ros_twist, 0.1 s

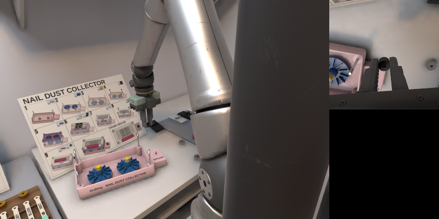R 520 -163 119, 1 -1 -100, 0 -100 1, 17. Base. Camera -109 265 492, 71 -59 -39, -65 -76 -5

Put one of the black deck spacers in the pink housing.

twist: {linear: {x: -0.058, y: 0.263, z: 0.070}, angular: {x: 0.00, y: 0.00, z: 0.00}}
gripper: {position: 0.000}
cmd_vel: {linear: {x: 0.000, y: 0.000}, angular: {z: 0.00}}
